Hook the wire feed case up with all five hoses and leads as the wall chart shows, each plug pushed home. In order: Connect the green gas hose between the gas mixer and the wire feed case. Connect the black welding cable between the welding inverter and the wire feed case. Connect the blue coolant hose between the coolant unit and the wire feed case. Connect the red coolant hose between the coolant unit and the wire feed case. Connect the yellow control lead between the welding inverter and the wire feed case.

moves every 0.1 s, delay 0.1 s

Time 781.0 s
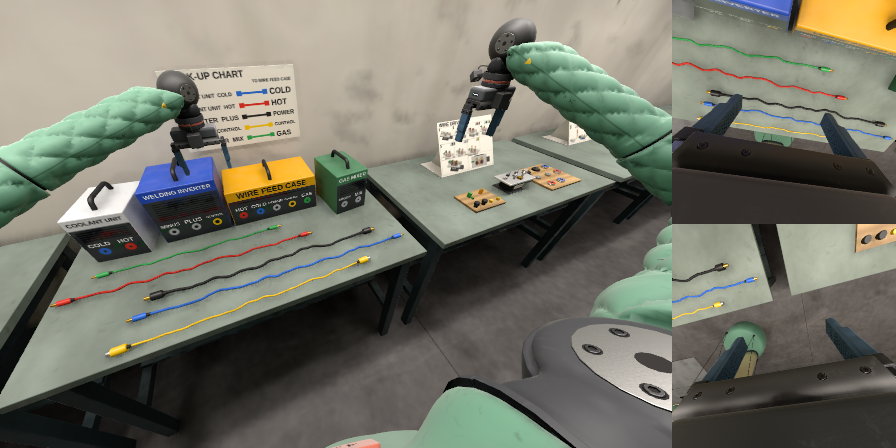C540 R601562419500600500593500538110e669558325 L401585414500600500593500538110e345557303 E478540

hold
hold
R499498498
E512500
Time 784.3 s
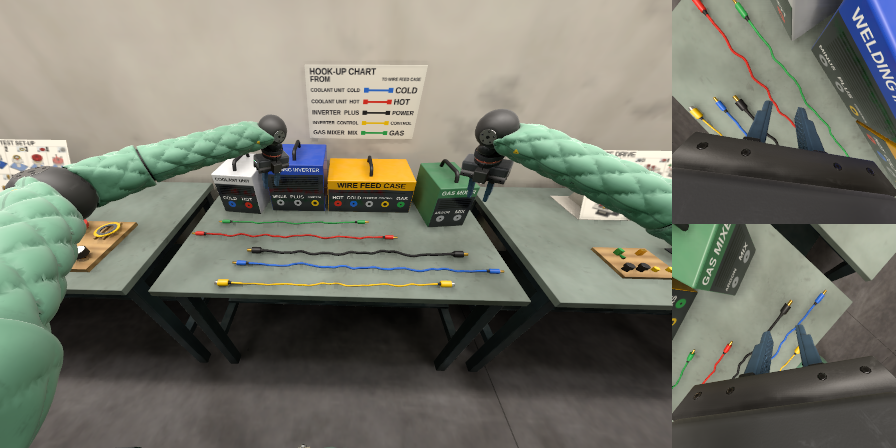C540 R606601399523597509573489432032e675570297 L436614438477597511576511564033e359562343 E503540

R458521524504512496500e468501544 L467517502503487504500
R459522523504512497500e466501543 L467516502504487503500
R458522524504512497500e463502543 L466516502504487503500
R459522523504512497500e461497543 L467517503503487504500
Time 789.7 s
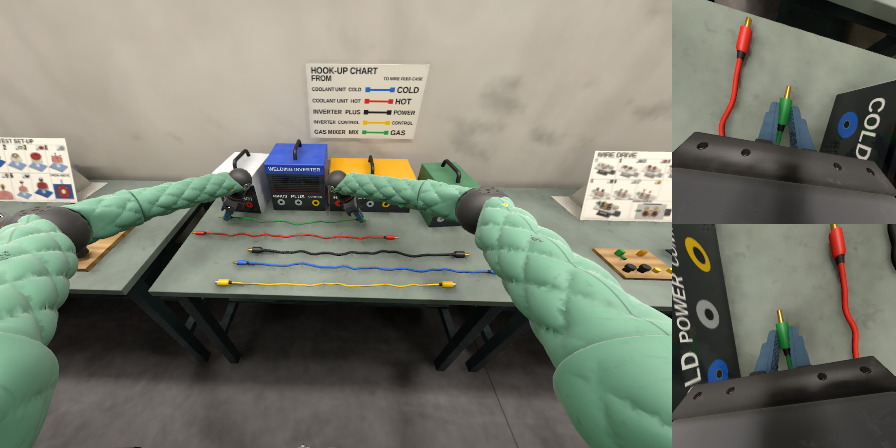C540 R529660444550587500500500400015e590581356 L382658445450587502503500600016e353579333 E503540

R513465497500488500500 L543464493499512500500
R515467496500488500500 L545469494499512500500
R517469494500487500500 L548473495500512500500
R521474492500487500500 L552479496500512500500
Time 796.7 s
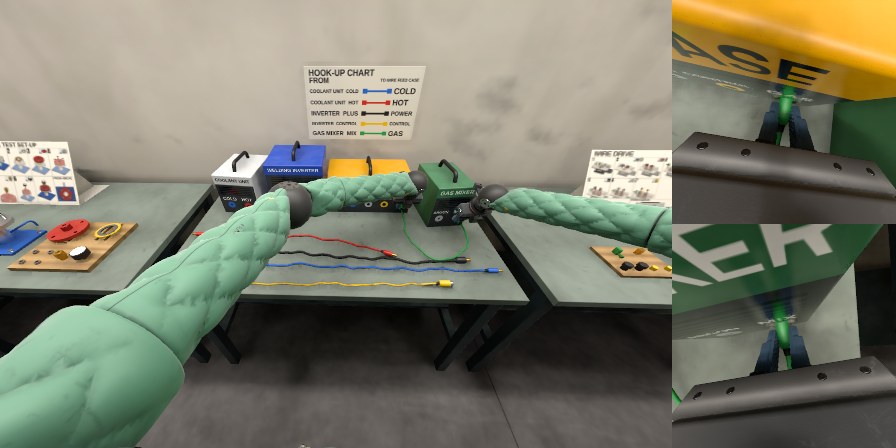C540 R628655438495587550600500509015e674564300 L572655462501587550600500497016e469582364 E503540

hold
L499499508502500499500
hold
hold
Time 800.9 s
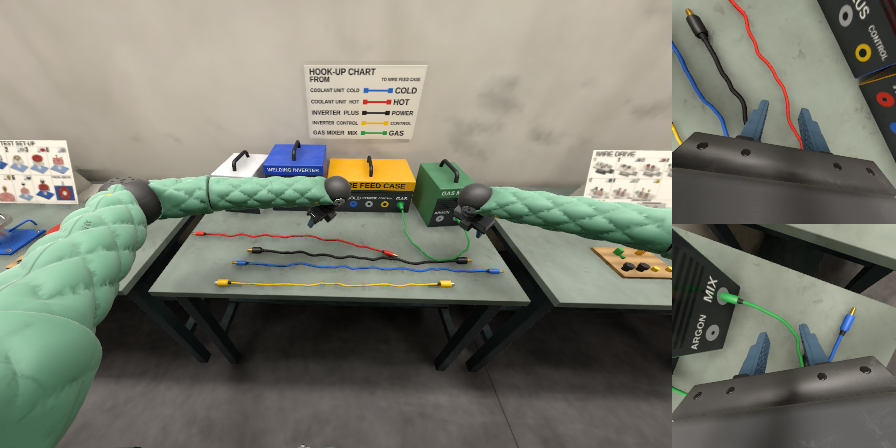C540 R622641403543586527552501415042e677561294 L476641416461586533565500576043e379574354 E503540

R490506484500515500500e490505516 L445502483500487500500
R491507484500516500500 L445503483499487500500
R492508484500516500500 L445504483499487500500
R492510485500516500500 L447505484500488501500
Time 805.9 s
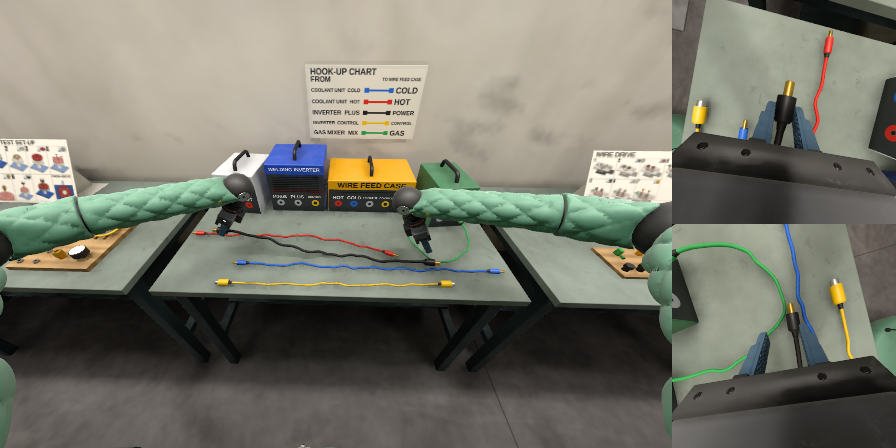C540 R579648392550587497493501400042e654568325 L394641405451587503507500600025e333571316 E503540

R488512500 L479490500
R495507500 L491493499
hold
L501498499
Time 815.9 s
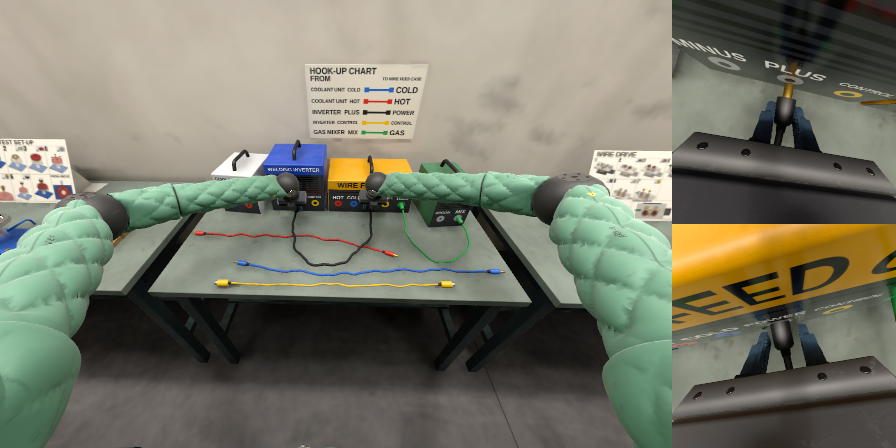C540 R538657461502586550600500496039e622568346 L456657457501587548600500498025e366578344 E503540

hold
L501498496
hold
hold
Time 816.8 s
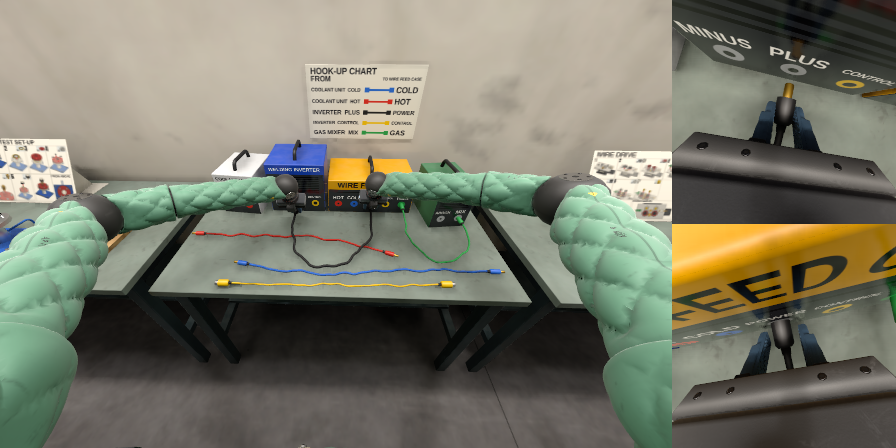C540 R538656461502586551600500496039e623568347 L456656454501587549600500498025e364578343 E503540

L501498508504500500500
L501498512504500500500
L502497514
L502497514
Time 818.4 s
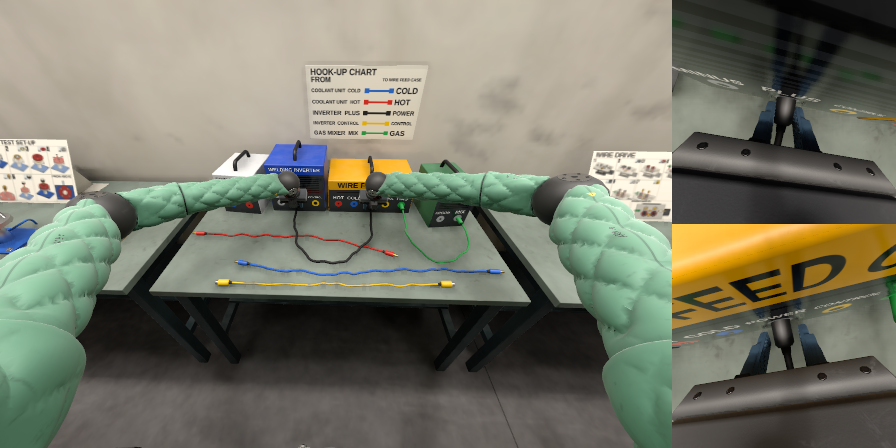C540 R539656461502586551600500496039e622568348 L456656465501586552600500497025e369579347 E503540

L500499507
hold
hold
L501498500
hold
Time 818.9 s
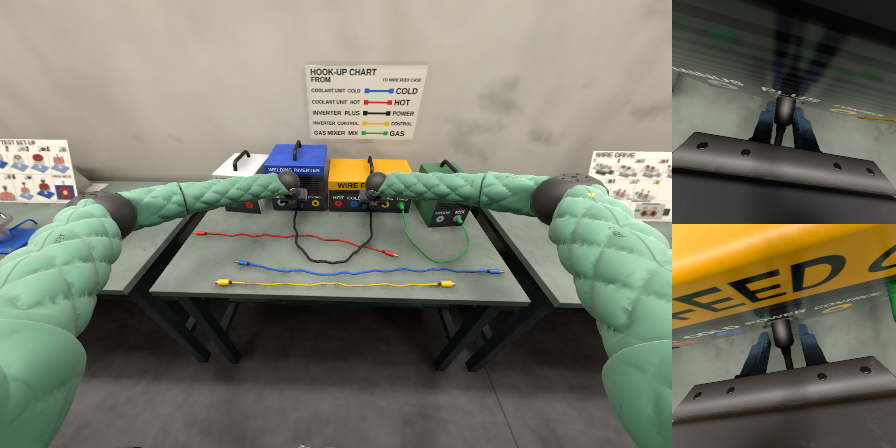C540 R539656462502586551600500496039e622568348 L456656465501586551600500497025e369579348 E503540

L501499498
L501499497
L501499496
hold
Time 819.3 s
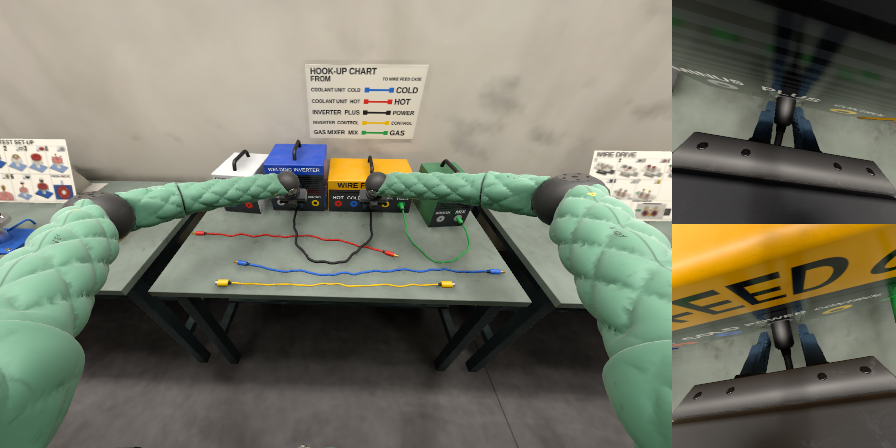C540 R538656461502586551600500496039e623568347 L456656464501585552600500498025e368579346 E503540

hold
L501498498
L501499500500500500515
hold
hold
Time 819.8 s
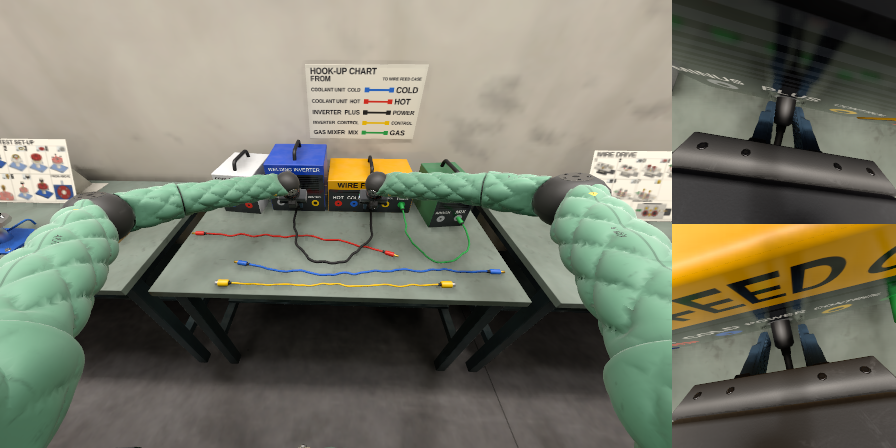C540 R538656461502586551600500496039e623568347 L456656464501585553600500498031e368579346 E503540

L501498499
R500497498 L501497498
R500489492 L501489492
R501479486 L500481485500499500500
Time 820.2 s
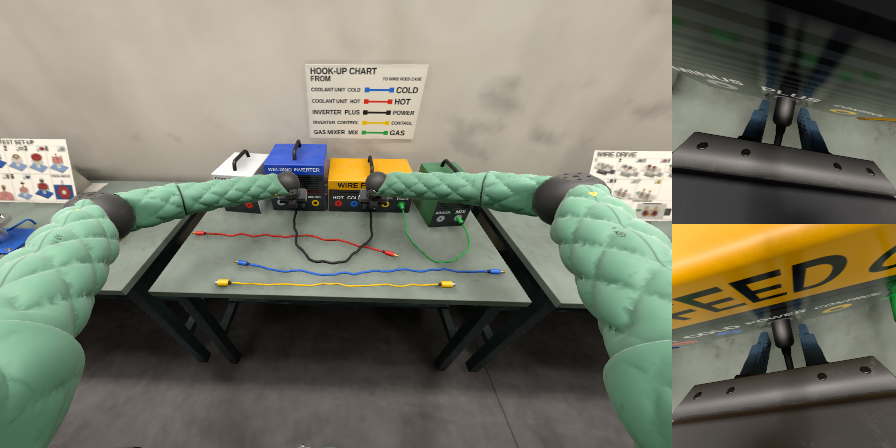C540 R538656460502586551600500496039e623568346 L456656463501585553600500498040e368579346 E503540

R501471478500504500500 L499476480500495500500
R502468472500509500494 L499475478499491500500
R506468467500514500500 L499474477499487500500
R512471463500517500500 L497475476500484500494
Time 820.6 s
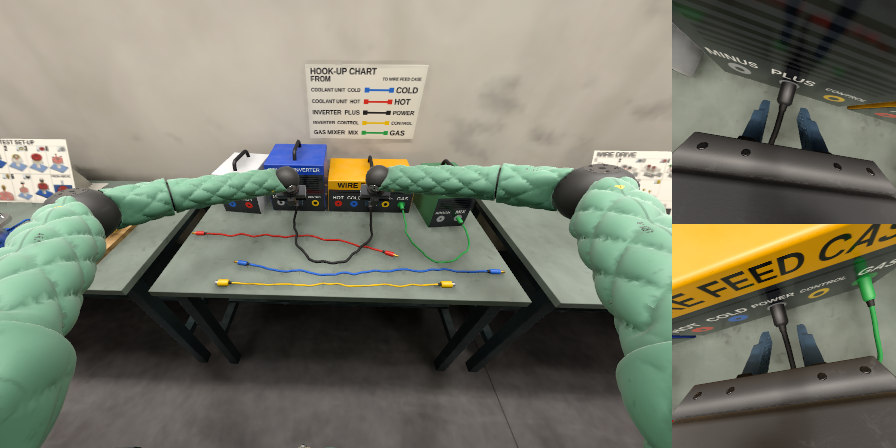C540 R539644451507586551599500487033e628562344 L455646456497585552600499507040e364575344 E503540

R526480464500519500500 L495479474500483500500
R538491465499519500500 L493483473499483500500
R546499468499519500500 L490489472499483500500
R548502470500518500500 L486494472499483501500
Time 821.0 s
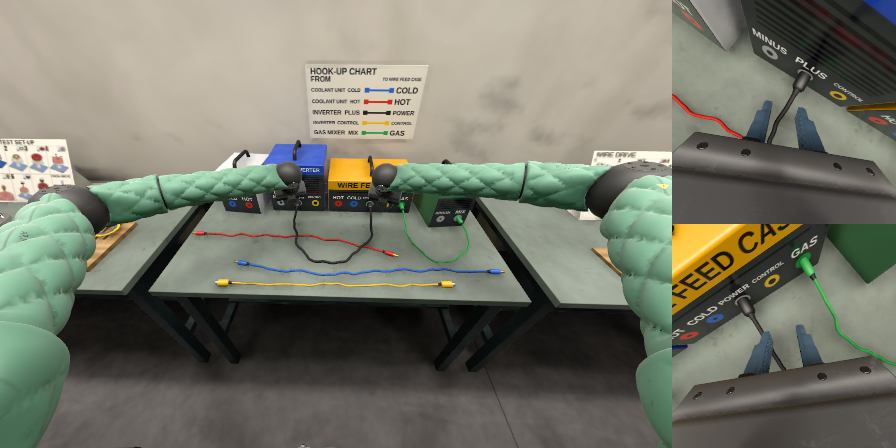C540 R551637436520586547592500461033e638558338 L453638445484585550595499532034e361572342 E503540

R548504470500517500500 L482498471499483501500
R549504469499518500500e525503479 L480501470500483500500
R548503469499518500500e521502481 L479503470500483500500
R548502469499518500500 L479504470499483500500
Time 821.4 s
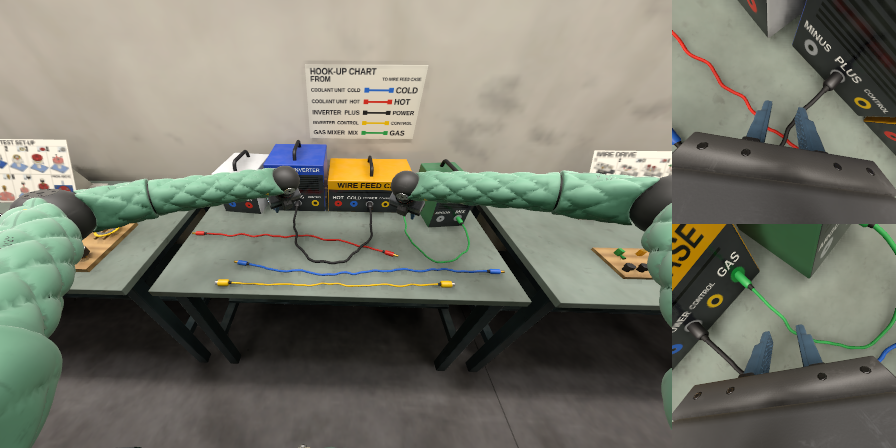C540 R571639423531586540579500439033e651558328 L444638433472585544584499554034e356572339 E503540

R549503469500518500500 L479504469499483500500
R548504470500517500500 L479504469500483500500
R547503469499517500500 L479503469500483500500
R547502470499518500500 L480503470499483500500
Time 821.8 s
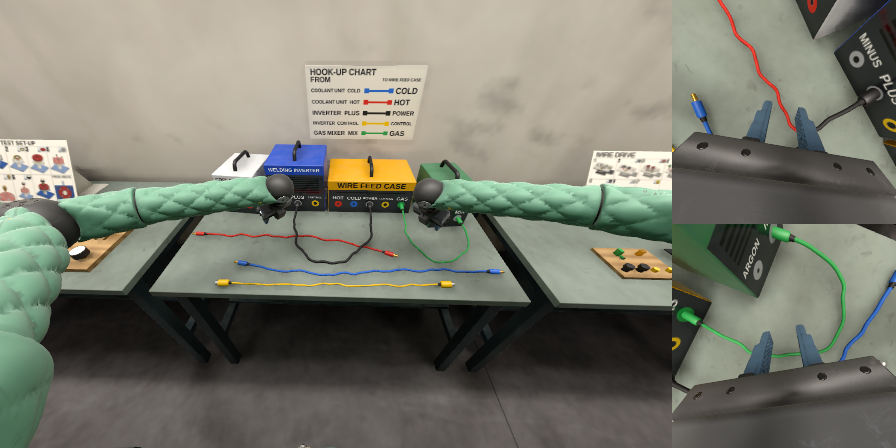C540 R592641410540586531560501420033e663559316 L435640420463586536568499574034e350575334 E503540

R546502470500518500500 L479503470499483500500
R547503469500518499500e518502475 L479504469499483500500
R545503469500517499500e517500475 L480504469499483500500
R546502469500517500500 L480505470500483500500
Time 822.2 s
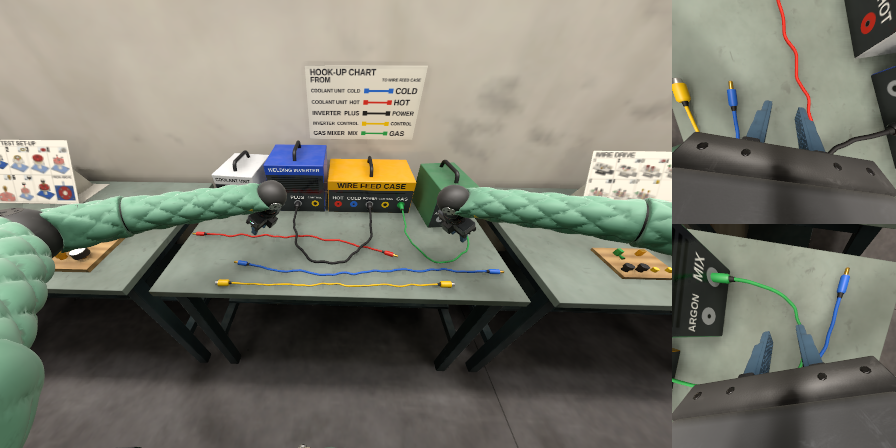C540 R612643398547586519537500407033e672560303 L426642407455586524547500588034e345577329 E503540

R545504469499517500500 L481507471500483500500
R545506469499518500500 L482510471499483500500
R540512472500517500500 L484513474499483500500
R533518476500516500500 L486517476500483500500
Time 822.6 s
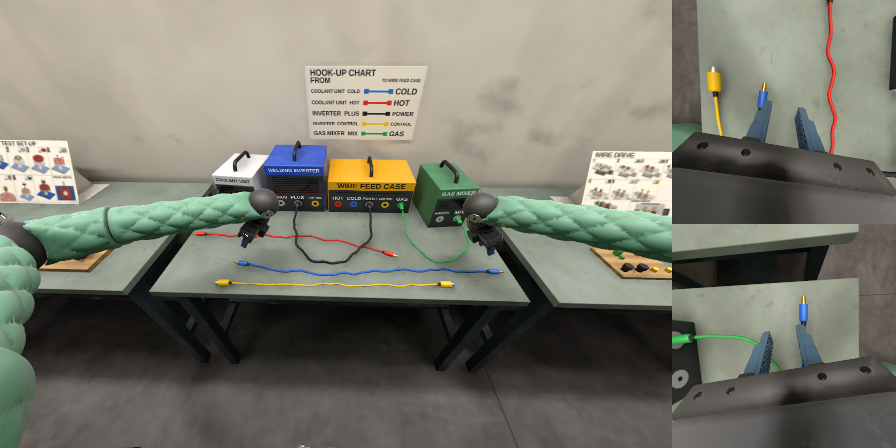C540 R632646385549587506512500401033e681561289 L419646395451586512523500597034e340579323 E503540

R523519481500513500500 L490517481500486500500
R514515488500509500500 L493514486499490499500
R505507494 L496506493500495500500
L497502497500498500500
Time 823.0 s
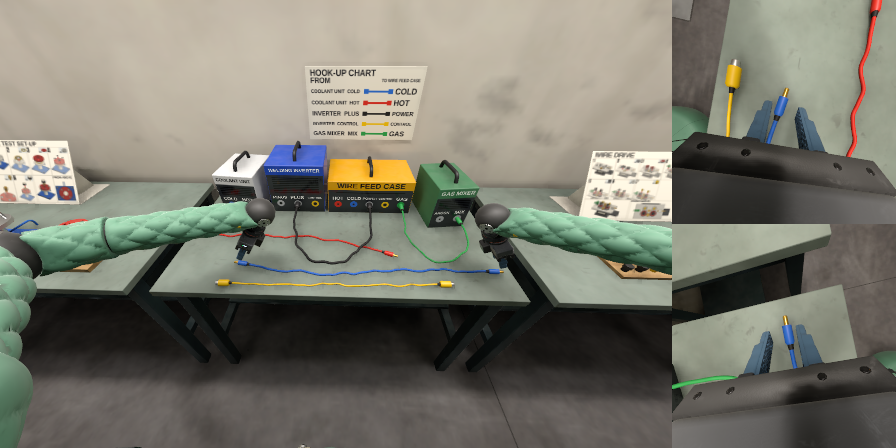C540 R641653379549587498496500400033e684563283 L415653388450587502505500600034e337583319 E503540

R499498499500500499500
hold
hold
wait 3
R497497499 L498499499
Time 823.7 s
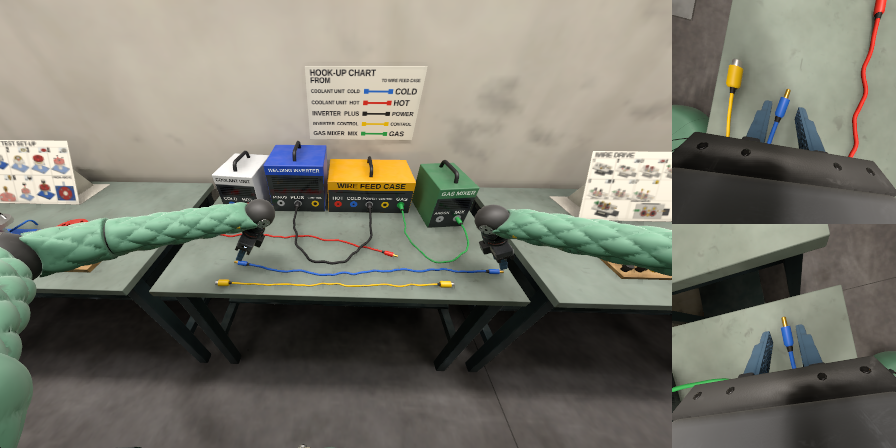C540 R641654378550587498496500400033e684564283 L415653388450587502504500600034e337584319 E503540

L497499499
R498498500
hold
R499498499
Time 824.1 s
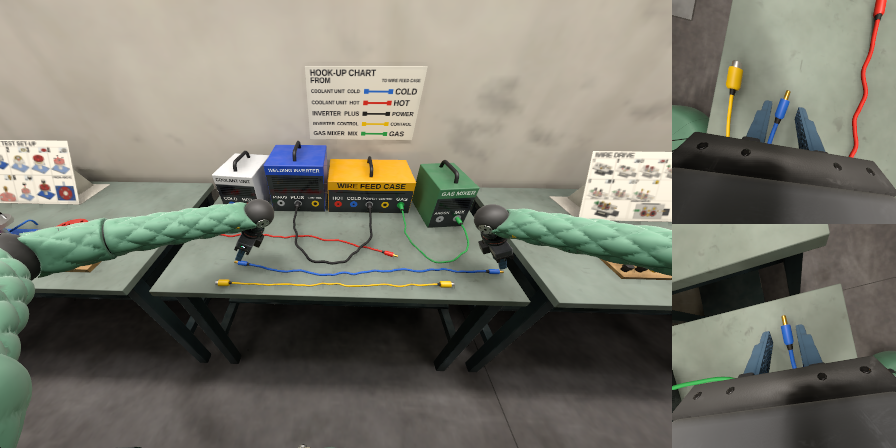C540 R640654379550587498496500400033e684564283 L414653388450587502504500600034e337584319 E503540

R499498499500500500503 L499499499500500500503
R499504499 L498505499500504500500
R499514499500501500500e495504511 L496515500500511500500
R499520499500501500495 L496520500501512500496
R499519499 L497520499501509500500e501504500
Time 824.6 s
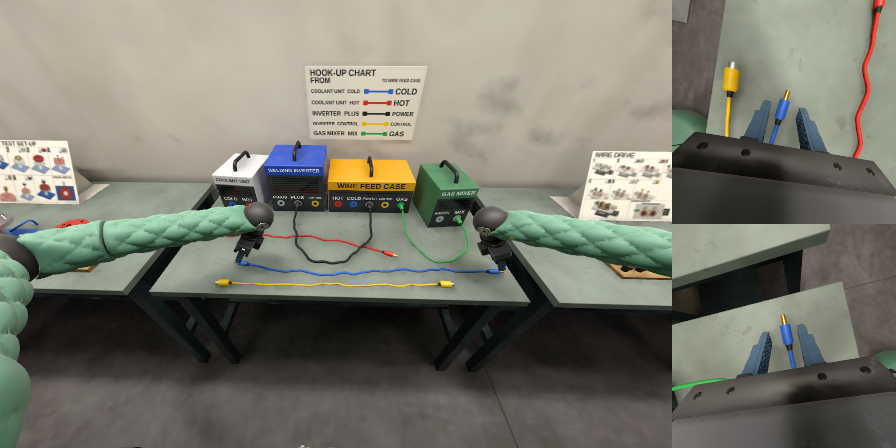C540 R640656379550587497495500400036e683564284 L414656388450586505512500599037e336584318 E503540

R499516498 L498517499
R499514499 L499515499500501499500
R499510499 L500511499
hold
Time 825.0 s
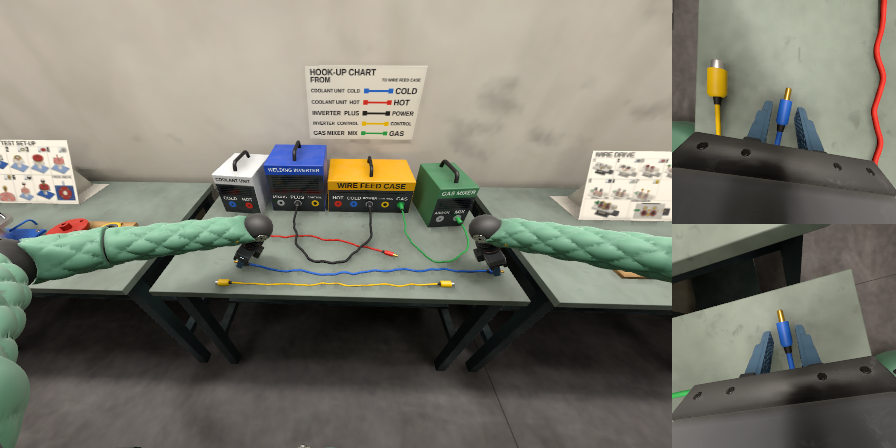C540 R640664379550587497495500400031e682566286 L413664388451587510520500598032e336585317 E503540

hold
R499498499500500500468 L499499499500500500468
hold
hold
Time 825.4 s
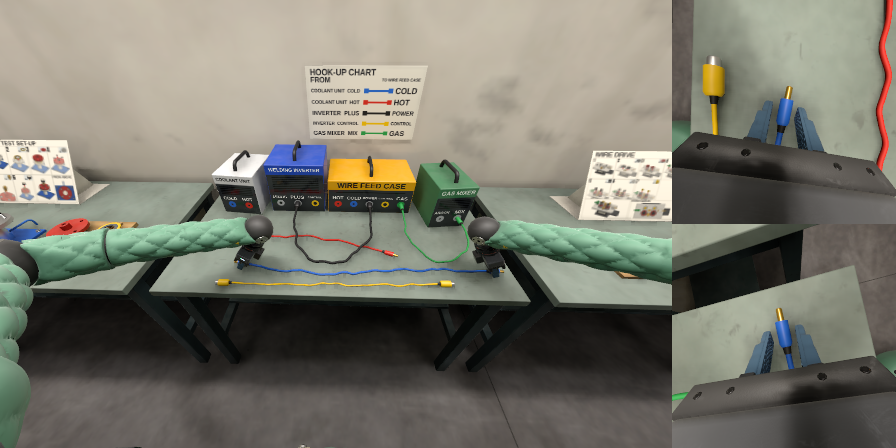C540 R640665379550587497495500400026e682567286 L413666388451587510520500598031e336586317 E503540

hold
hold
hold
R497487500 L501490499
R494475501500498500500 L502481499500501500500
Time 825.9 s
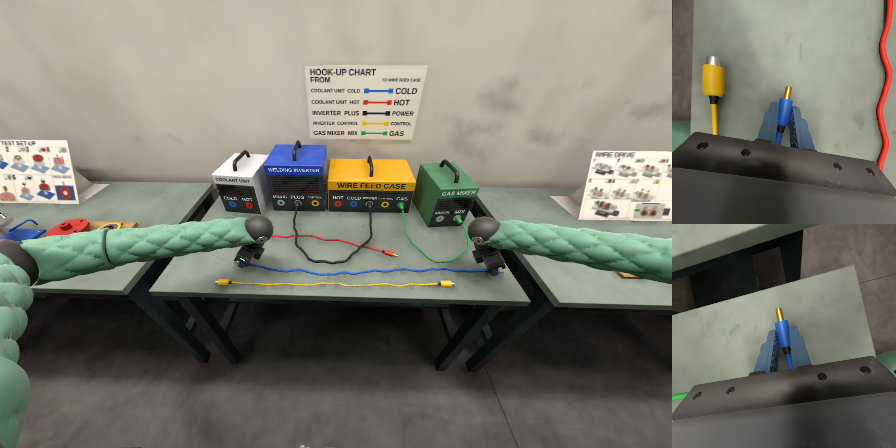C540 R640665378550587497495500400016e682567286 L413665388451587510520500598017e336586317 E503540

R488463505500494500500 L502473502500505500500
R483456511500489500500 L503468504500509500500
R478453516500486500500e494485514 L502465507500512500500
R474457520500484500500 L501464509500514500500
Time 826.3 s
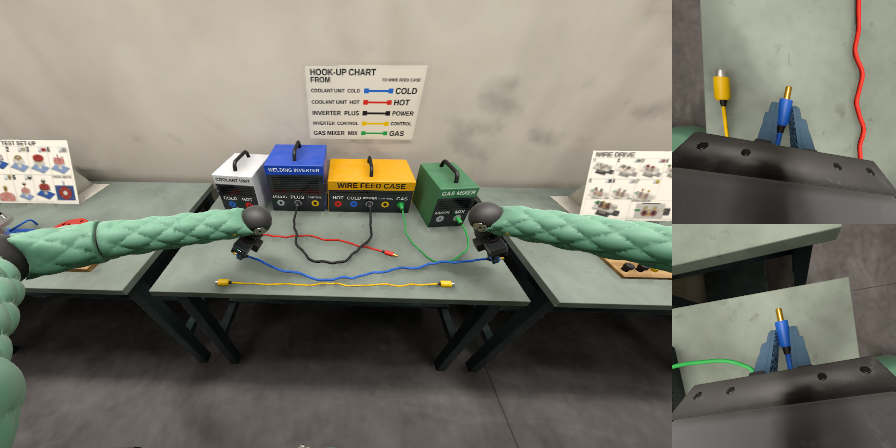C540 R634650382550587503506500400016e682563286 L414654390452587514529500596017e335582317 E503540

R469466527501484500500 L499467511500515500500
R465476534500483500500 L498471514500515500500
R463486539500484500500 L495477518500515500500
R463494540501485500500 L492482522501514500500
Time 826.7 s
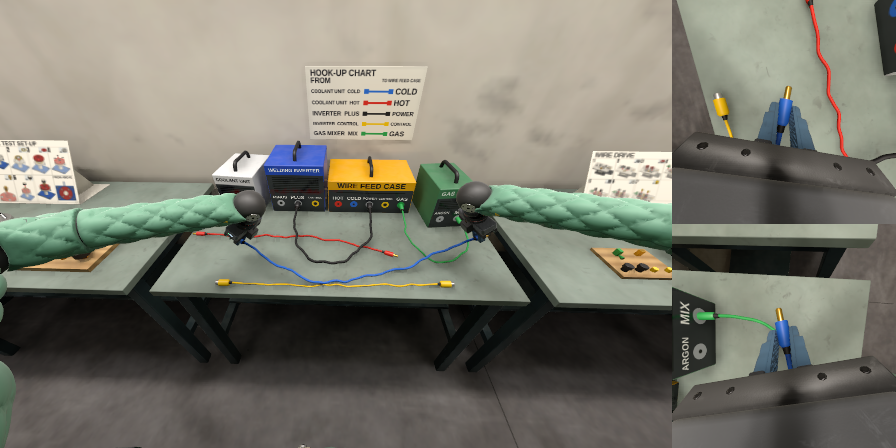C540 R621637395548587515531500405016e678558294 L414641396456586525549500587017e332575316 E503540

R463498539501485500500e474501539 L488488525501514500500
R463498539501485500500e472499540 L486492527500515499500
R461498539501485500500 L484495529500515499500e498497498
R460499538500485500500 L483498531501515500500e499497499
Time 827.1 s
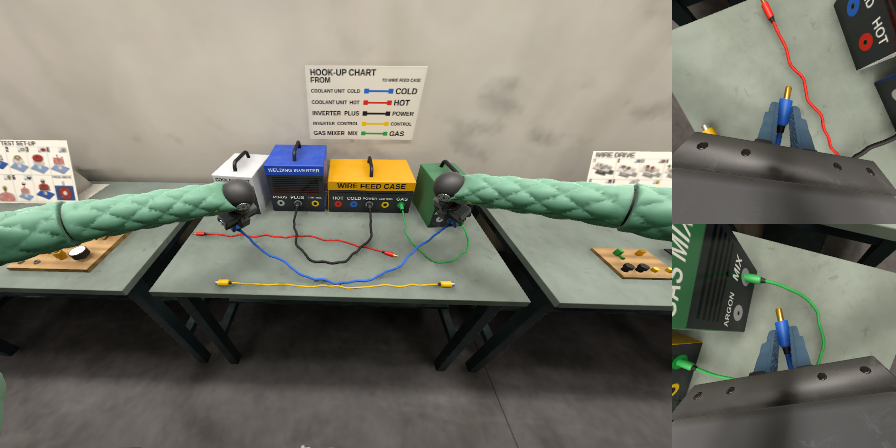C540 R605636413543586526551500414016e669556309 L409636407463587533567500574017e330570313 E503540

R458497536500484500500e469504535 L483496533501515500500e500493501
R457502532501484500500 L484500531500515500500
R455501530501484500500 L485498531501515500500
R453500528501484501500 L485497531501515500500
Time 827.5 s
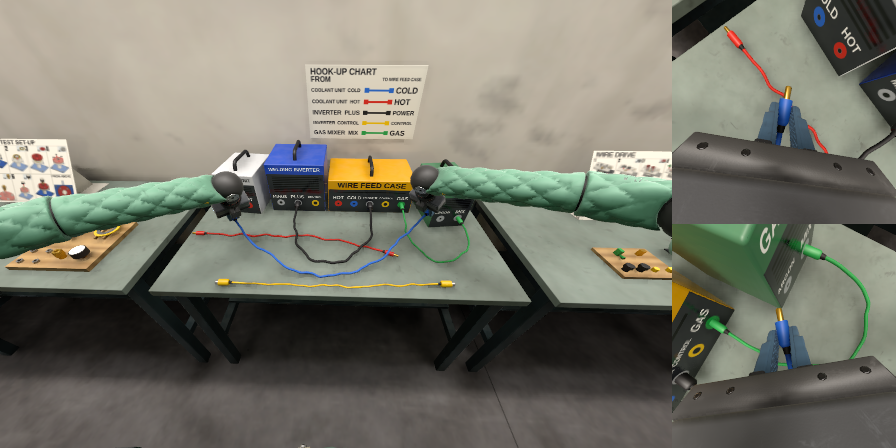C540 R587637428537586535569500428016e658557322 L402636421471586541582500558017e329568311 E503540

R452501524501484501500 L484498531501515500500
R451502521500485500500 L484499530500515500500
R448503518500485500500 L482500529500515500500
R448503515501485500500 L481502526501515500500
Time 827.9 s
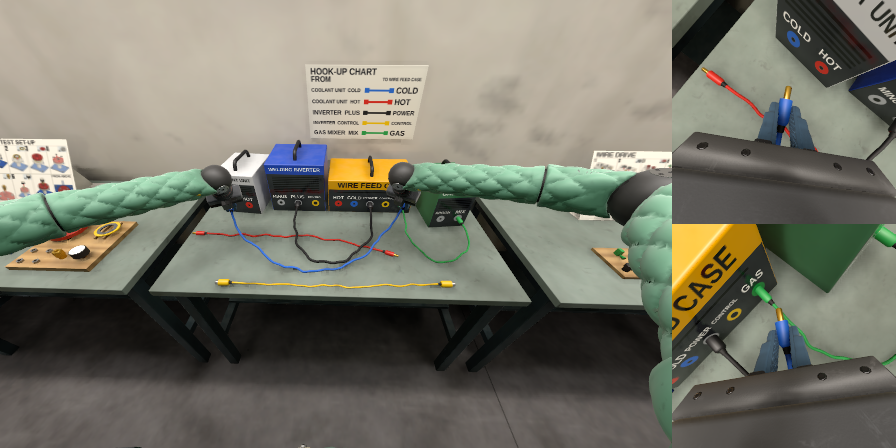C540 R566638439528586542584500445016e645558333 L395637435481586546592500538017e328567310 E503540

R447503512501484501500e465506524 L478504523501515500500
R448503510500485501500e464506523 L477506520500515500500
R448503509500485500500e462507523 L476508517500515500500
R447505509501485500500 L477512515501515500500
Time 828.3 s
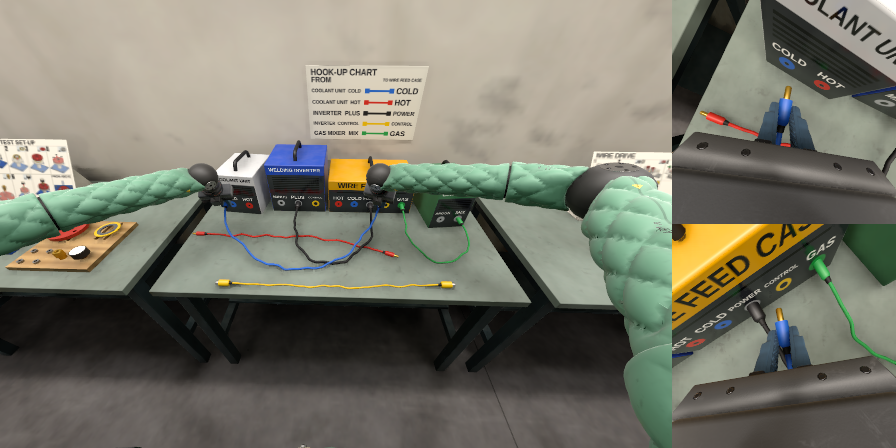C540 R542641444517586548594500466016e633560342 L385640445492586550599500516017e328568309 E503540

R449507510501485500500 L483518512501515500500
R454512510500484501500 L491522509500514500500
R472522508500486501500 L498524506500512500500
R489529507500488501500 L502521506501510500500
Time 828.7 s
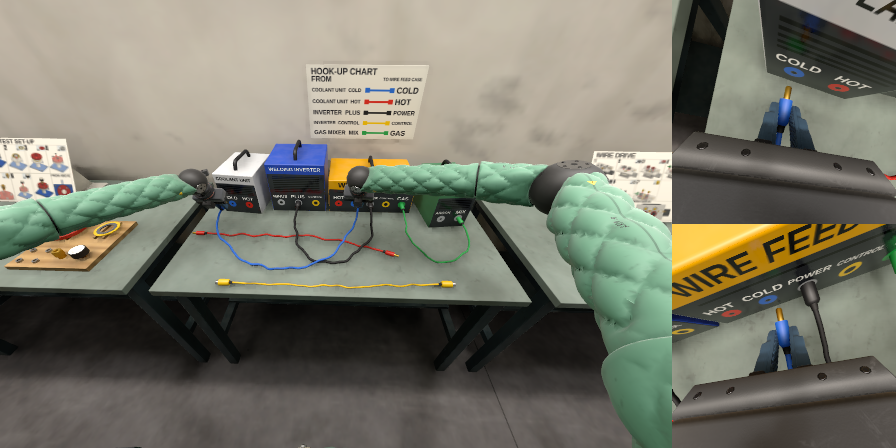C540 R522645449506586551599500488016e620562349 L379649450503586551600500495017e328570308 E503540

R500524508500493500500 L504514506501506500500
R502513509501497500500 L503506507
R501505505 L502501504
hold
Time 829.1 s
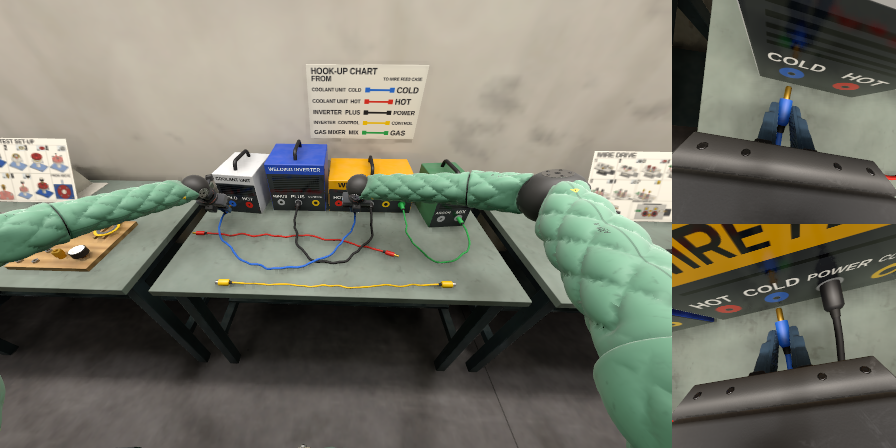C540 R521655453502586551600500497016e616568350 L380655453507586551599500488017e330573310 E503540

hold
hold
L501498499
hold
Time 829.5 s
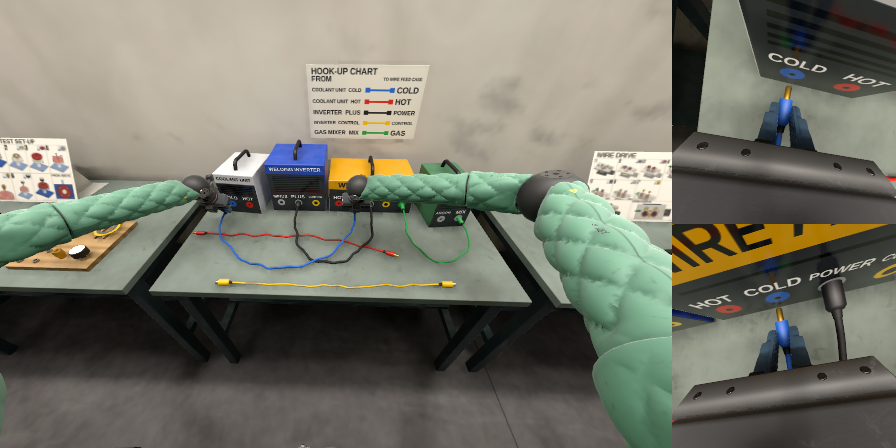C540 R521655453502586552600500497016e616568350 L380655454507586551599500488017e331573311 E503540

hold
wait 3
L501497498
R502498498 L502496498e507500510
hold
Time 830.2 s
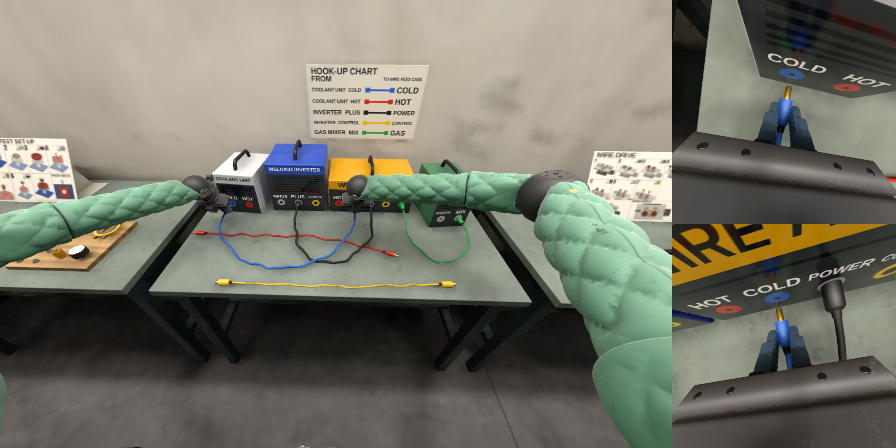C540 R521655453502586552600500497016e616568350 L380655453507586551599500488017e331573311 E503540

L502497499500501501500
R501499499 L501498499
L501498499500500500500
R501499501 L501498501
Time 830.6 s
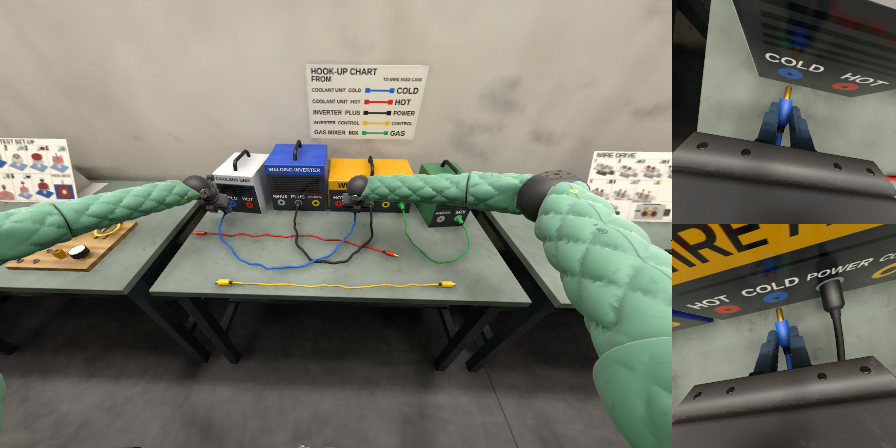C540 R521655453502586552600500497016e616568350 L380655453506586551599500487017e331572311 E503540

R501500506499499500500 L502498506499500500500
R501500511 L503498511
R501499513 L503499513
R502499512 L503499512
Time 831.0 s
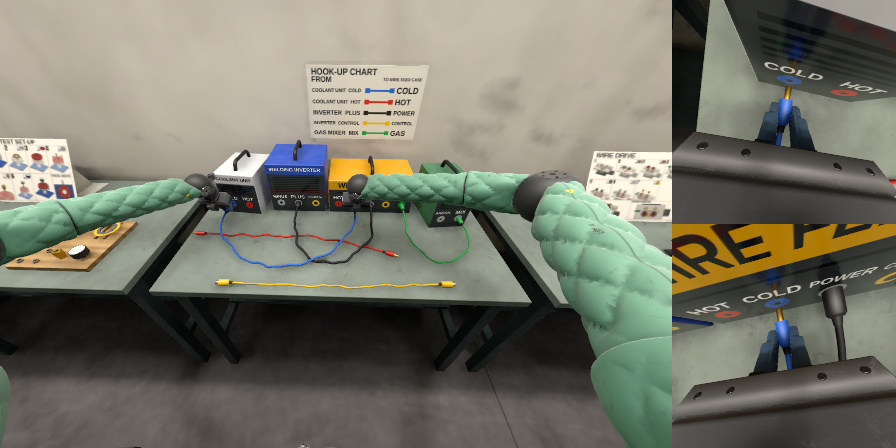C540 R521655456501586551600500498016e615569351 L381655456507586550599500487017e333573314 E503540

R501498511 L502497511
R501499510 L503497510
R501499507 L503498507
R501499505
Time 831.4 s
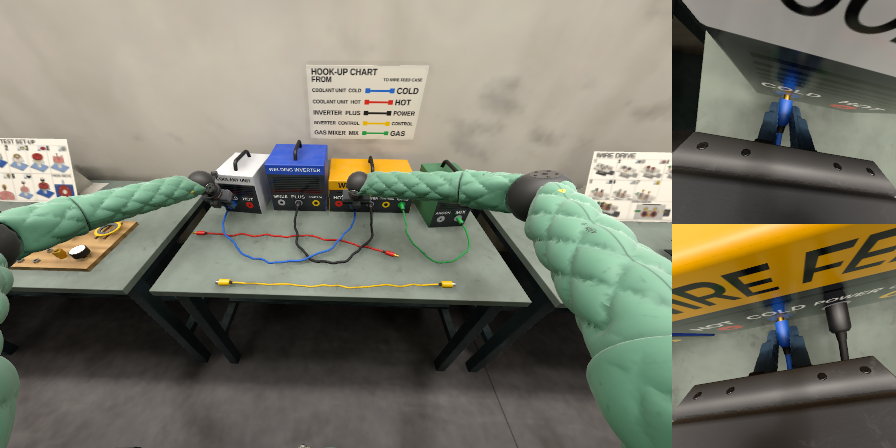C540 R521655461501586550600500498016e612569353 L381655461506587549599500487017e336574318 E503540

R501499505 L502498504
R501499506 L503498505
R501499507 L503498506
L503498506
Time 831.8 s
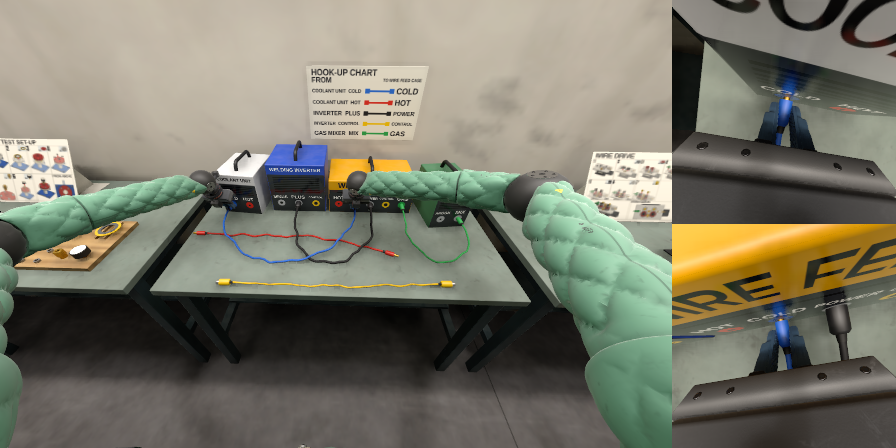C540 R521655462501587550600500498016e611569354 L381656463506587549599500488017e337574320 E503540

R501499505
L503498505
R502499506 L503498505
R502499507 L503498505
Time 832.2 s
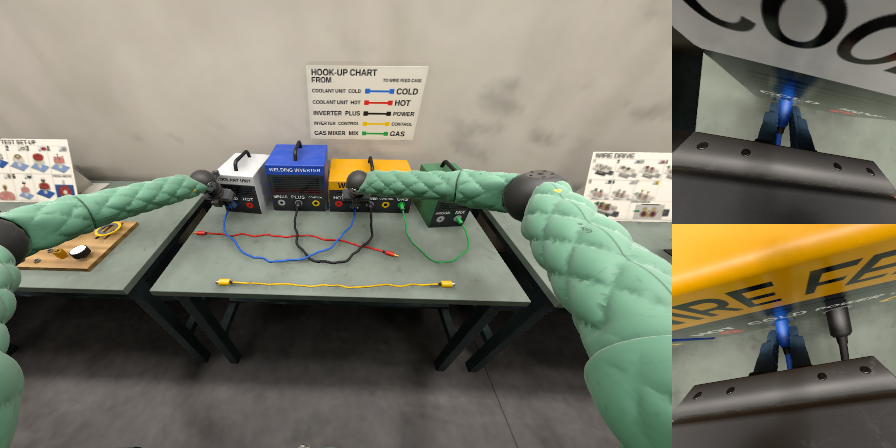C540 R521655463502587549600500497016e610569354 L381656464506587549599500488017e337574321 E503540

L503498506
hold
L503498506
hold
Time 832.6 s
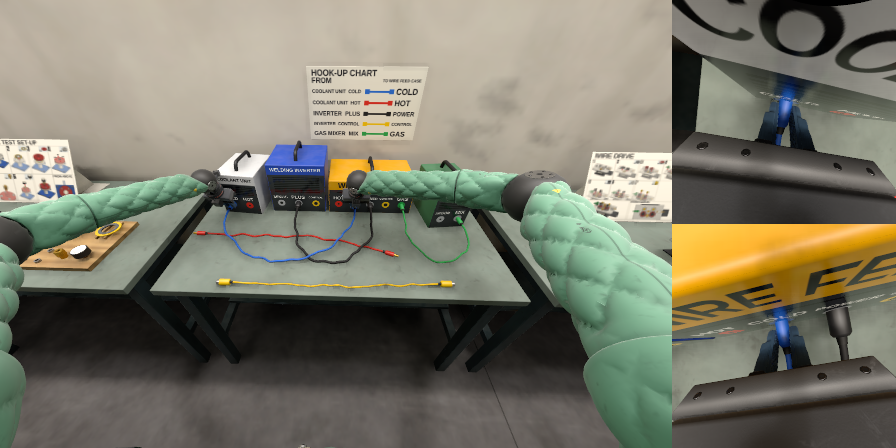C540 R521655463501587549600500497016e610570354 L381656464506587548599500487017e338574322 E503540

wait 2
R501499504 L502498503
R501499501 L502498500
R501499499 L502498498
R502499497 L502498496
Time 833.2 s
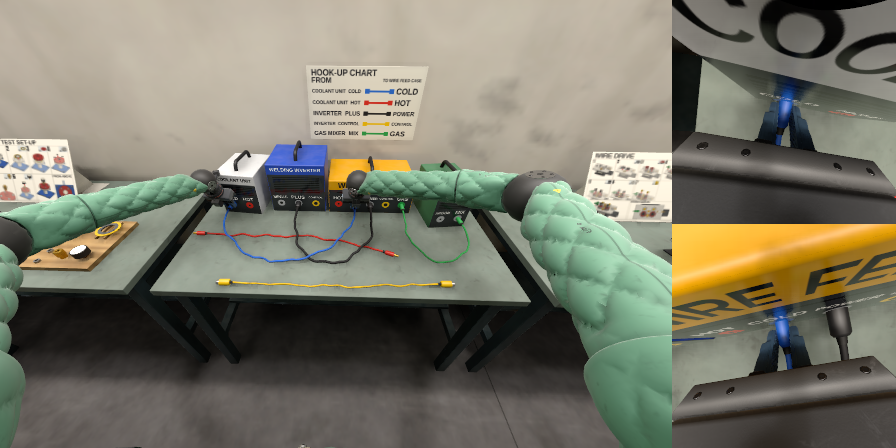C540 R521655462502587550600500497016e610569354 L381656464506587549599500487017e337574321 E503540

R502499497
hold
hold
L502498498
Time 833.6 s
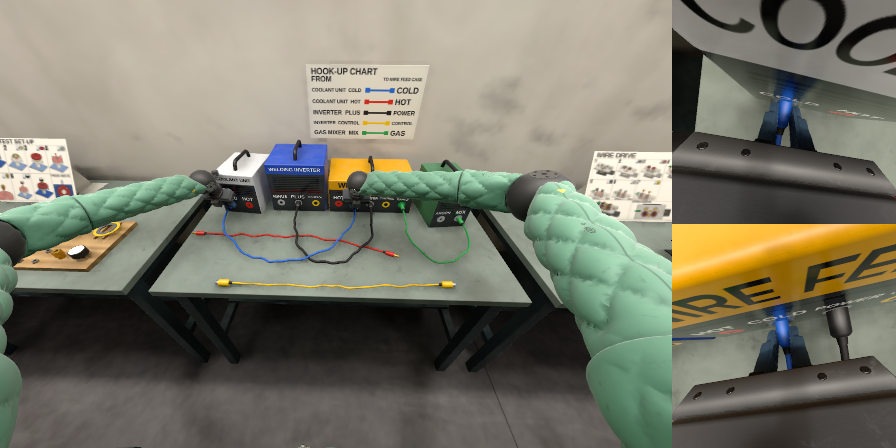C540 R521655461501586551600500498016e612569352 L381655462506586550599500488017e337574318 E503540

R502499498500500500515 L502498498500501500516
hold
R501499498 L502498498
hold
R501497498 L501496498
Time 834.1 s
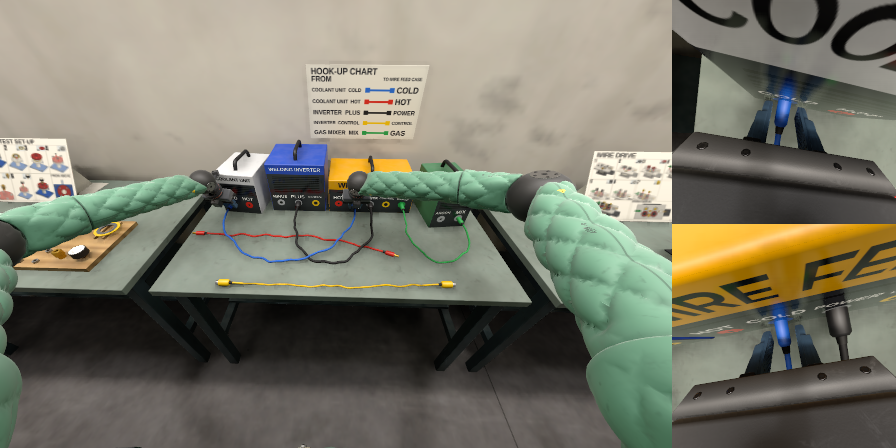C540 R521656461501586551600500498031e612569352 L381655462507586550599500487033e336574318 E503540

R501489492 L500490494
R501480486500501500500 L499484489
R501476483500506500500 L498480486500497500500
R501478482500512500500 L499481486500495500500
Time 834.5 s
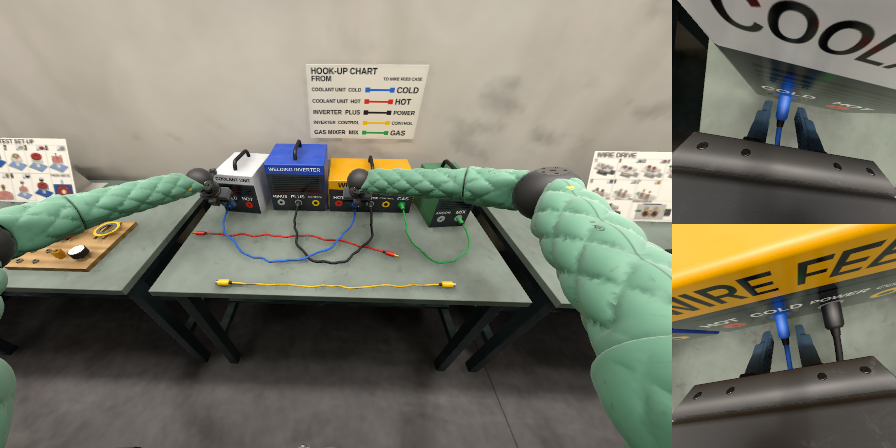C540 R521650457502586551600500496031e614567351 L381652459506586550599500487033e334572316 E503540

R502481483500516500500 L498484488500490500500
R503483483500518500500 L498487489500486500500
R503484482500519500500 L498487489500485500500
R504485482499519500500 L497487488500485500500
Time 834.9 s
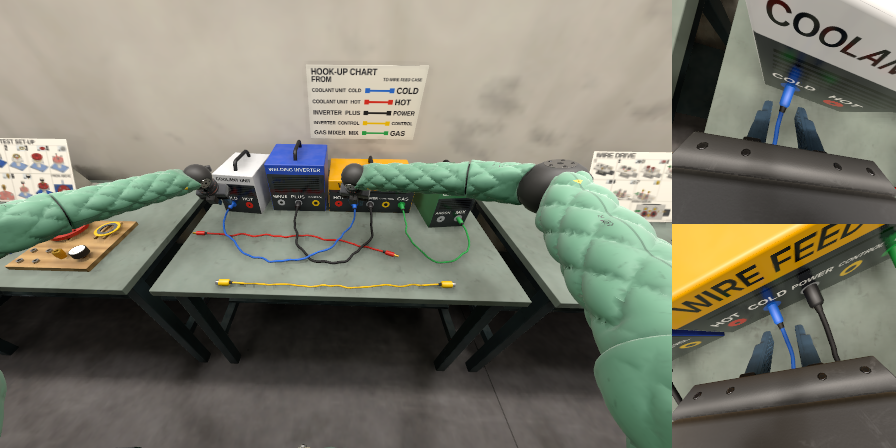C540 R522643451514586549596500473031e615563352 L380646455498586551600500504033e331570313 E503540

R505486480499519500500 L497487487500485500500
R507489480500519500505 L498488487500485500500
R509491480500519500500 L497488488500484500500
R511494480500519500500 L497490488499484500500
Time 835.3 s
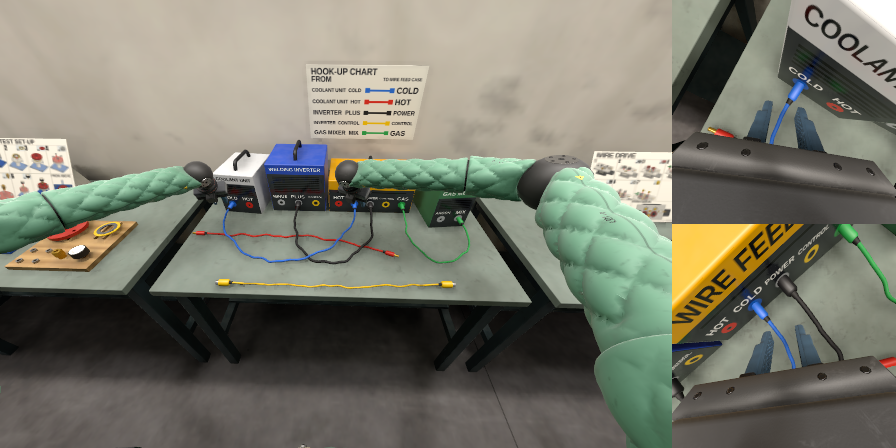C540 R524638443527586543585501447031e614561352 L378641450487586549597499526033e330568311 E503540

R513497480500519500500 L495492488499485500500
R514501479500519500500 L495493488500485500505
R514502479500519500500 L493494488500484500500
R515503478500519500500 L493496488500484500500
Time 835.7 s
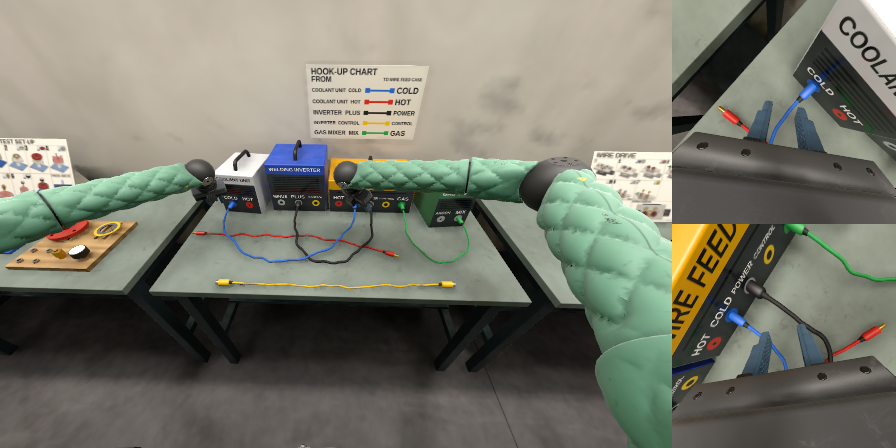C540 R529638434537586534566501425036e615561352 L376638445477586544588499548033e329567310 E503540

R515503478499519500503 L492498489500485500496e506499509
R515504478499520500500 L491500489500485501500e507501510
R515504478500519500500 L490501489500485501500
R515504478500519500494 L490504489499485500500
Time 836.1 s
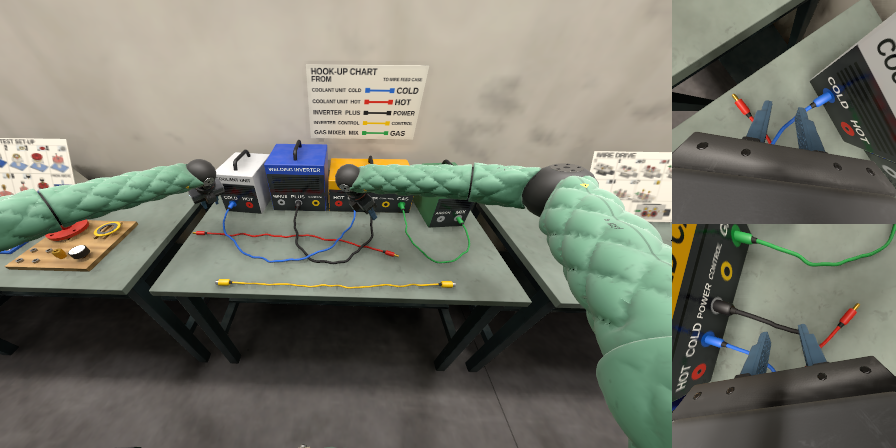C540 R535640425545586521542501409039e617564350 L371639441467586538574499567034e329567310 E503540

R515503478500519500500 L489505489499484500500
R515503478499519500500e500501500 L489506489500484500500
R514503478499519500500e500488501 L490506489500485500500
R514503478500519500500e499482502 L490507489500484500500
